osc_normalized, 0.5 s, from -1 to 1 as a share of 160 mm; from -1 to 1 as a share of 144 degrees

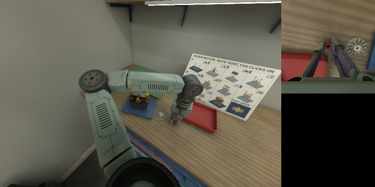R 540 -175 884, 0 0 -100, 41 91 0, 18. Base. Head 3 42. Camera 240 4 1349, 74 4 -67, 5 -100 0

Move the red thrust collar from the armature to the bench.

[0.000, -0.003, -0.027, 0.000, 0.000, 0.000, 0.41, 0.000, 0.000, 0.000, 0.000, 0.000]
